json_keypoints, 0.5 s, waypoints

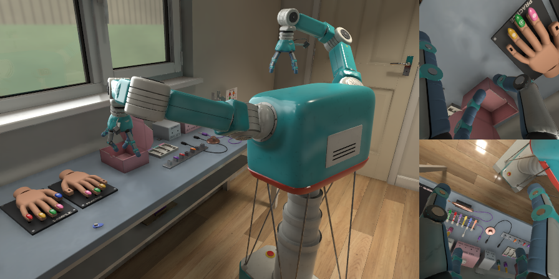R 328 -186 372, 0 0 -100, 0 100 0, 126, tips 0 -73 123, 72 0 123, 0 72 123, -72 0 123. L 382 558 155, 13 6 -99, -33 94 1, 19, tips 0 16 123, 92 0 112, 0 -16 123, -96 0 109. Base. Camera -557 834 560, 76 -53 -37, -57 -82 0
{"right": {"points": [327.9, -185.7, 492.4, 328.2, -258.7, 372.4, 328.4, -112.6, 372.4], "thumb": [0.0, -72.6, 123.2], "index": [72.4, 0.0, 123.3], "middle": [0.0, 72.4, 123.3], "ring": [-72.4, 0.0, 123.3]}, "left": {"points": [366.5, 551.1, 274.0, 375.8, 576.2, 155.4, 388.6, 539.3, 155.0], "thumb": [0.0, 16.5, 123.2], "index": [92.3, 0.0, 111.9], "middle": [0.0, -15.9, 122.8], "ring": [-95.8, 0.0, 108.9]}, "base": [0.0, 0.0, 0.000]}

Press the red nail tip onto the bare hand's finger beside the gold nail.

{"right": {"points": [328.2, -185.8, 492.3, 328.5, -258.7, 372.2, 328.7, -112.6, 372.4]}, "left": {"points": [364.8, 365.4, 298.4, 373.9, 389.6, 179.6, 386.6, 353.0, 179.5], "thumb": [0.0, 16.2, 123.2], "index": [95.9, 0.0, 108.5], "middle": [0.0, -16.1, 122.7], "ring": [-96.5, 0.0, 108.6]}}
